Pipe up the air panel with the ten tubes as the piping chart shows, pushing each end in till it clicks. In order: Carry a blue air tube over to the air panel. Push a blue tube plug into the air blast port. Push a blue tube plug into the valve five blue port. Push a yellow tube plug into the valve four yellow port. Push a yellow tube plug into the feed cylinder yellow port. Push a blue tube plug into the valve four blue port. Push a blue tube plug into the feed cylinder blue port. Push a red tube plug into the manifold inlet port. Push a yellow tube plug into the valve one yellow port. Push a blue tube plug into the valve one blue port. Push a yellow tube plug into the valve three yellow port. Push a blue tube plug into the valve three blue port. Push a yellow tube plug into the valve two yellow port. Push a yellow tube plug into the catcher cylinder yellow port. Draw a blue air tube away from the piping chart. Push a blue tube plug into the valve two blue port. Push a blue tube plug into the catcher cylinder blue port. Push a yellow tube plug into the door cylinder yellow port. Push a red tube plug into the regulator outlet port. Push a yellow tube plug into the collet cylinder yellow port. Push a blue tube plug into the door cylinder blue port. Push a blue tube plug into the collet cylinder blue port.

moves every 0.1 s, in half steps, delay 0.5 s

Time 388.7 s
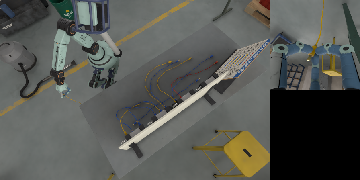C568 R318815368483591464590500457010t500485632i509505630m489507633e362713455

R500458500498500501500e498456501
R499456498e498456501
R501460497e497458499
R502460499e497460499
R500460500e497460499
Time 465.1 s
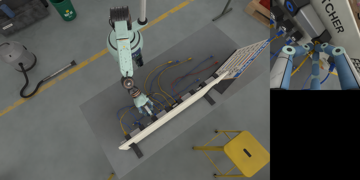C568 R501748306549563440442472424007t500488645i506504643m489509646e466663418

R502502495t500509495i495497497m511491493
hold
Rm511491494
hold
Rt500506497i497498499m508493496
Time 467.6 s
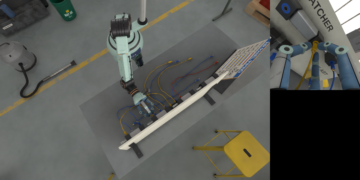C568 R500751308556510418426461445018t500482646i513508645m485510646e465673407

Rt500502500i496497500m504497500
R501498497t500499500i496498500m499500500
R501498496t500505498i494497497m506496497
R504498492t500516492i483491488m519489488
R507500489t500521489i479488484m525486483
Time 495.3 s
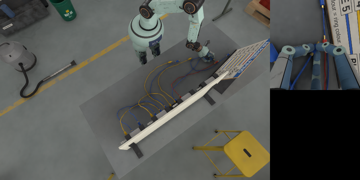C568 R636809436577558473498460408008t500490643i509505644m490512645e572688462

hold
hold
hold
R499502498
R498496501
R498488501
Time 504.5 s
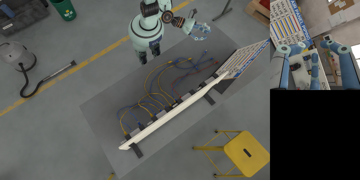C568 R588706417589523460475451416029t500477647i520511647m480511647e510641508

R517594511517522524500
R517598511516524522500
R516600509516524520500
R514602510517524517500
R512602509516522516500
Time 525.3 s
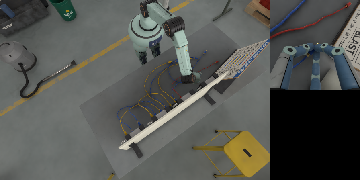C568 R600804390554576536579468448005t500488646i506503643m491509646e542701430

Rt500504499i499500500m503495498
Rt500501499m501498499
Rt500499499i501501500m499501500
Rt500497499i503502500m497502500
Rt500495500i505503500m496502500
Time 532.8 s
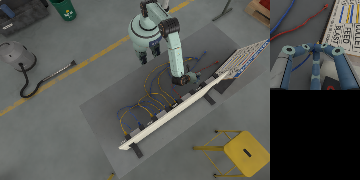C568 R598794388573559534563460434007t500488645i506504644m489510646e534700428

R454452495501530497500
R451460492501530497500
R449464486501532497500
R445468483499532498500
R445472481499530498500
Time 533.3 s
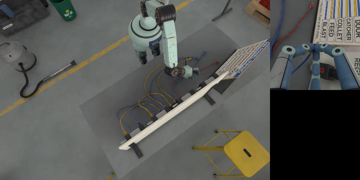C568 R589779389583554515542458420007t500488645i506504644m489510646e527682435

R444476479500530500500
R444480479500532500500
R446484479500532500500
R447486476500532500500
R446488472500532500500
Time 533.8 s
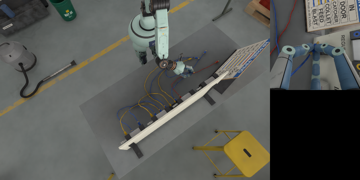C568 R575768385585552490515457411007t500488645i506504644m489510646e519669444

R445490471501532502500
R443494469501532502500
R442500467501532502500
R439506464501532504500
R437510459501532504500t500503499i499499500m504497498
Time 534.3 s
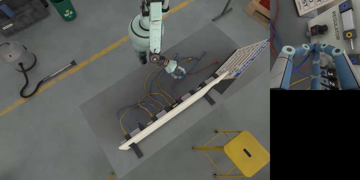C568 R560763379579551466488457410007t500488645i506504644m489510646e513662451

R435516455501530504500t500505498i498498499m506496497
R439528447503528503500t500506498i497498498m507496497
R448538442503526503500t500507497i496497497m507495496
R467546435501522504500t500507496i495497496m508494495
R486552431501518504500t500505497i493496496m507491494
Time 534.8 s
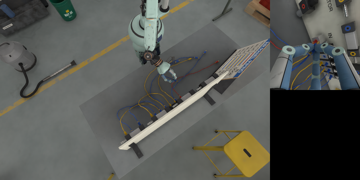C568 R543763369564553445463458417007t500488645i506504644m489510646e509660454

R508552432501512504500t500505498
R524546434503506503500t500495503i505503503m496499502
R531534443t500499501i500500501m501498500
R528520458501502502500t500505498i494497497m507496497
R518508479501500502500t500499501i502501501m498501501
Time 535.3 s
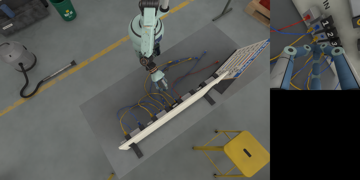C568 R529773354549556433446459426000t500492643i505503643m494508644e506666446

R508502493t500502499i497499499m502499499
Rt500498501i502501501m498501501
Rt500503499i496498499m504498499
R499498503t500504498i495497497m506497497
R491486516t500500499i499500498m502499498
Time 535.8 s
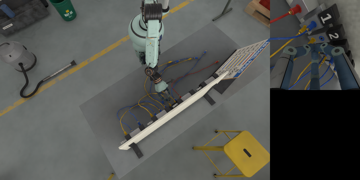C568 R534782339545559433444460428000t500491645i506503644m493504644e510678436

R482470532500498500500t500492501i507505501m493504501
R476454553500496500500t500487502i513508502m488507502
R478444569500492500500t500488502m488507503
R494444585503488501500
R512452593505482502500
R533464594506478504500
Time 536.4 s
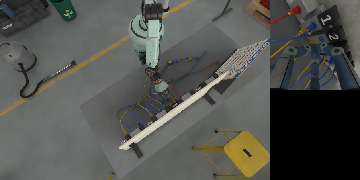C568 R534781340545559433444460428000t500491645i506503644m493504644e510677436

R550472595508474506500
R562482591508474506500
R567490589508472506500
R569496588507472508500
R571498587507472508500
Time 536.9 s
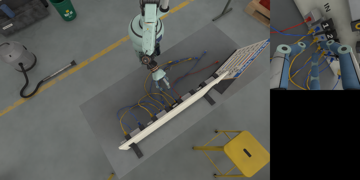C568 R531768359550560437451460423028t500477647i519511646m481511647e507662451

R571502587506472506500
R569506588506470504500
R569512588504470505500
R569516586504472505500
R569524586504474505500
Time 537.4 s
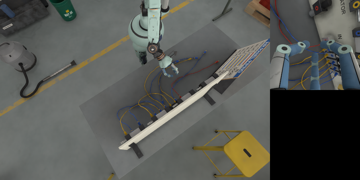C568 R548763384559566453473462412029t500477647i519511646m480511647e512652465

R565532583502474506500
R564544579501476504500
R565552575503478503500
R560562568503480503500
R557568560501480504500
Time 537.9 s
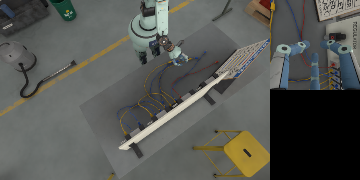C568 R567766408564571472498465406029t500477647i519511646m480511647e518649473

R553572554501484504500
R546568547501486502500
R537556538501490502500
R526540525501494502500
R514522514500496500500
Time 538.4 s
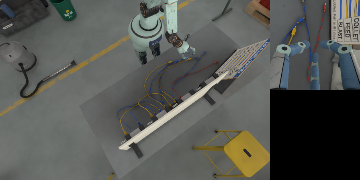C568 R584778429565575487519467408029t500477647i519511646m480511647e529653470

hold
hold
hold
R514504497t500501499m501499499
R528512494500502500500t500505499i496497499m506497498
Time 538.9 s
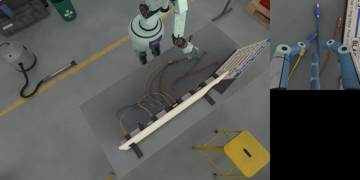C568 R596795441564577495531468410029t500477647i519511646m480511647e543663461

R536522494500504500500t500503500i498499500m502499500
R537532496500506500500t500502499i497498499m504498499
R530538496498506501500t500499500i501501500m499501500
R520540497i500500501m499501500
R510534499
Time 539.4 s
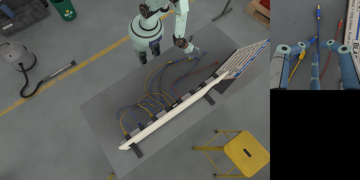C568 R598796441564577495531468410028t500478646i519511646m481511647e545664461

R504524499t500504501i496498501m504498501
R500514500t500502500i498499499m501500500
Rt500503499i494496497m506497498
R500506500t500506498i489494495m509494496
R499506498t500506498i489494495m510493495
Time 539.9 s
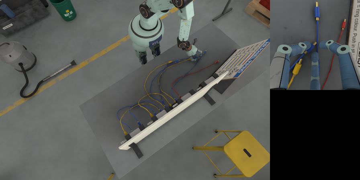C568 R606806440564577492528468410024t500480646i517510646m483510646e553672458

R499506498
Rt500504499m507493496
Ri497498499
Rm507492496
hold
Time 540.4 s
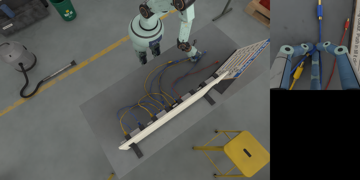C568 R606808440564577492528468410009t500487644i509505644m489508645e555675456

hold
R502500499
R502494499
R502488499i498499499m505492496
R500482500t500502499i501502501m502494498
R499470503501494496500
R501456504500488494500t500503498i502502501m502495498
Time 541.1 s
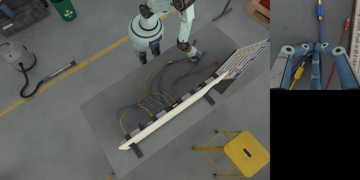C568 R606808440564577492528468410006t500488645i507504643m490508645e555675456

R504438505501482491500t500502499i503501501m500497499
R505426509500478489500
R511422513500474489500i501500500
R515424518501470491500t500503499i499499499m502496498
R516432522503470490500i498499499m504496498
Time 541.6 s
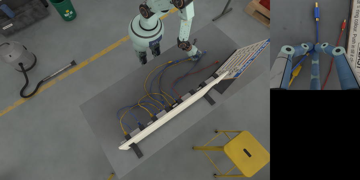C568 R606804440565576493529467410008t500486646i507505644m489507645e553672458

R519438525504472492500t500504498i497498498m505495497
R525444529502470493500t500505498i497498499
R528452537502470495500t500506497i497498498m506495496
R530464544502470495500
R532470550503470497500t500505498i499499500m505495497
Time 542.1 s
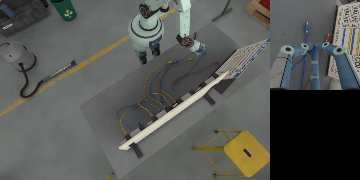C568 R609784443571570507544464418010t500486646i509505644m487507646e543661465

R535480558502470499500t500504499i500500501m503495499
R540490564502470499500
R542500570500472500500m503495498
R542508572500474500500t500502499i502502501m501497499
R542516572498476501500
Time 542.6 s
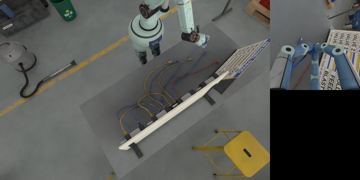C568 R616770453570566528563462432007t500487645i506503643m489507645e541656471

R542522570499480503500
R541528568499484503500
R540534564497486503500m503496498
R538542561495490504500m502497498
R538548559495492504500i499499500m503496498
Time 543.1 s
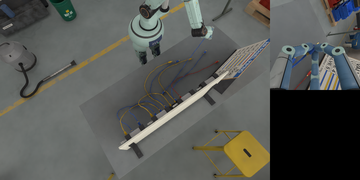C568 R627768471560566546578462451007t500486646i507504644m488507646e548658475

R536554555495494504500t500504498i498499499m504496498
R534558549495494504500i497498498m505495497
R530564544495496504500t500505497i497498498
R528568539493498505500t500506497i497498498m506494496
R524570532493500505500
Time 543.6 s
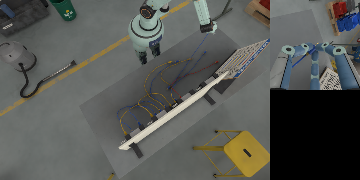C568 R638777490550569552586464464009t500486646i508505644m488507646e560664479

R518568526493500505500
R512556517m506494496
R506540511496500501500
R502522506t500505498i499499500m505495497
Rt500504498i501500500m503496498
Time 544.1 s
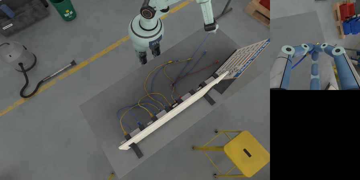C568 R647793503545574551589467470007t500487645i506504643m488507646e574675483

hold
hold
Rt500502499i502502501m501497499
hold
hold
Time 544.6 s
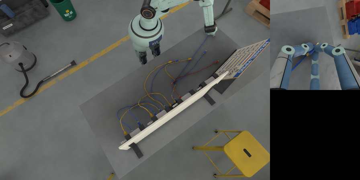C568 R650807507542577548590468472006t500487645i506503643m489507646e582683486

hold
hold
hold
hold
hold
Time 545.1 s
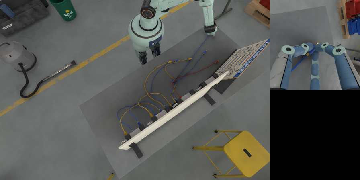C568 R650807507542577548590468472008t500487645i508505644m488508646e582683486

hold
hold
hold
Rt500502499m501498499
Rt500501500m500499500
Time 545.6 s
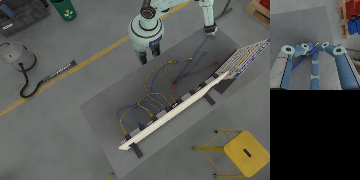C568 R650807507542577548590468472009t500486645i508505644m488508646e582683486

Rt500499500i501501500m499500500
Rt500497500i503502500m497501500
Rt500497500m497501500
Ri504502501
Rt500498501i505502502
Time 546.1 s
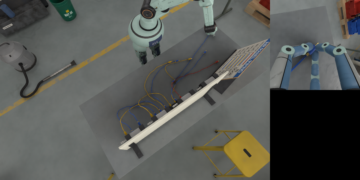C568 R650807507542577548590468472009t500486645i508505644m488508646e582683486

Rt500498501i505502502m499501500
R499496498t500495501i507504502m496502501
R495480493502504499500t500495500m496502500
R491458486502508499500
R487434475501514497500
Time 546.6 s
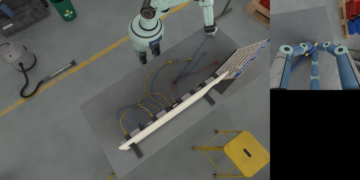C568 R650807507542577548590468472016t500483646i511507644m485509646e582683486

R483422464503520497500
R480428450503528497500
R479444442502536499500
R481458441502538499500
R484468442501536497500
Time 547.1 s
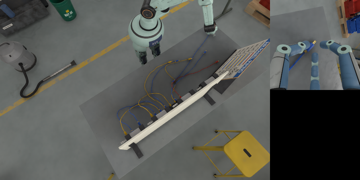C568 R649802505544576547589468469028t500478646i519511647m481511646e579680485

R483476440501536497500
R481482439501538497500
R481486439499538498500
R479488442499538498500
R479488440499538498500
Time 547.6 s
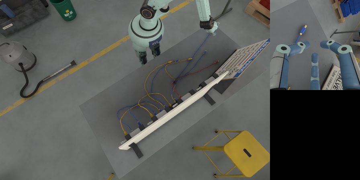C568 R644785492558574535576467445029t500477646i519511647m480511646e565665484

R476488438499538498500
R472490440499538498500
R470490439499540498500
R468490439497538497500
R466492440497538499500
